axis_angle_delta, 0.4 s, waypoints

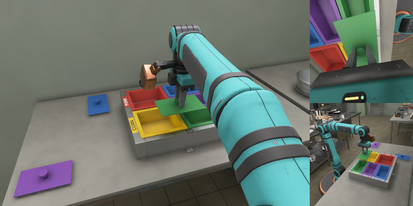R 494 -80 172, 0 1 -100, -100 2 0, 26. Camera -59 189 585, 79 -25 -57, -31 -95 -1

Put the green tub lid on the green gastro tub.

position: -1.0 -9.9 -1.6; rotation: -0.98 0.18 -0.11 0.8; gripper: 1.7
